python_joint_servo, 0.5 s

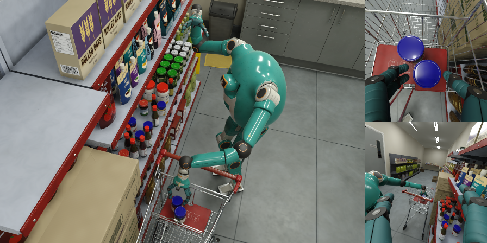R joints 41 52 43 123 -57 85 -103, 300 -242 1329, 31 95 -7, 94 -29 20, 126, tips 0 -75 146, 12 74 147, -12 74 147. L joints 50 53 -41 61 -136 72 -20, 579 508 791, 25 34 -91, 81 -58 0, 68, tips 0 43 145, 12 -42 147, -12 -42 147. Torso joints 485. Base. Camera 832 1385 2412, -19 -65 -74, -97 25 3
right.servo_j([0.723, 0.899, 0.748, 2.155, -0.997, 1.480, -1.799])
right.gripper.move(0.126)
right.move_thumb(0.000, -0.075, 0.146)
right.move_index(0.012, 0.074, 0.147)
right.move_middle(-0.012, 0.074, 0.147)
left.servo_j([0.874, 0.930, -0.716, 1.062, -2.374, 1.255, -0.340])
left.gripper.move(0.068)
left.move_thumb(0.000, 0.043, 0.145)
left.move_index(0.012, -0.042, 0.147)
left.move_middle(-0.012, -0.042, 0.147)
torso.move(0.485)
base.move(0.000, 0.000, 0.000)

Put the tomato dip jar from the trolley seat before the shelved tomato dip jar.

left.servo_j([0.870, 0.895, -0.731, 0.999, -2.388, 1.202, -0.349])
left.move_index(0.012, -0.043, 0.147)
left.move_middle(-0.012, -0.043, 0.147)
